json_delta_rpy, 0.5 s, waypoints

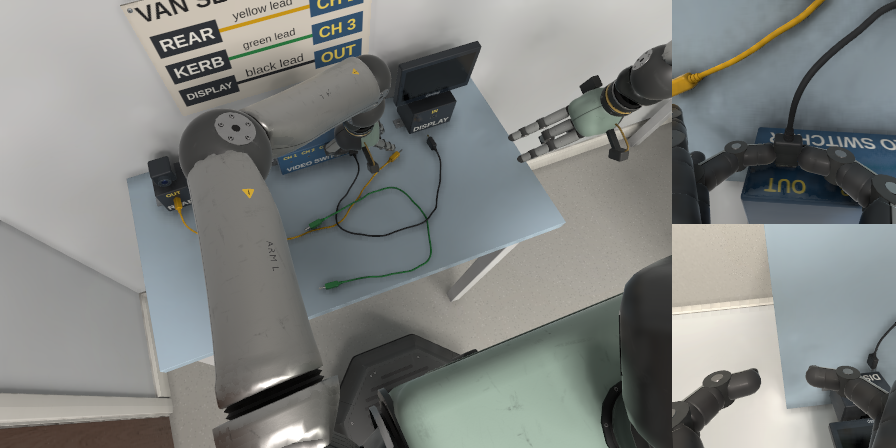R 451 -396 136, 26 6 -96, 1 100 6, 34, tips 0 -27 129, 23 101 131, 0 24 131, -23 101 130. L 633 -23 41, 27 -4 -96, 4 100 -3, 15, tips 0 19 128, 23 -88 141, 0 -13 130, -23 -78 145. Base. Camera 138 181 824, 39 -12 -91, -35 -94 -3

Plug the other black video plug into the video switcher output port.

{"right": {"position": {"x": 1.5, "y": -0.2, "z": -1.1}, "rotation": {"roll": 0.0, "pitch": 0.1, "yaw": 0.0}, "thumb": {"thumb_x": 0.0, "thumb_y": -0.1, "thumb_z": 0.2}, "index": {"index_x": 0.0, "index_y": 1.8, "index_z": -1.8}, "middle": {"middle_x": 0.0, "middle_y": 0.3, "middle_z": -0.3}, "ring": {"ring_x": 0.0, "ring_y": 1.5, "ring_z": -1.5}}, "left": {"position": {"x": 7.6, "y": 0.0, "z": 0.2}, "rotation": {"roll": -0.1, "pitch": -0.8, "yaw": 0.1}, "grip": 0.00, "thumb": {"thumb_x": 0.0, "thumb_y": -15.0, "thumb_z": -8.5}, "index": {"index_x": 0.0, "index_y": -0.3, "index_z": -0.7}, "middle": {"middle_x": 0.0, "middle_y": 23.0, "middle_z": -16.0}, "ring": {"ring_x": 0.0, "ring_y": 0.4, "ring_z": 0.4}}, "base": {"forward": -0.1, "left": 0.0, "turn_left": 0.0}}
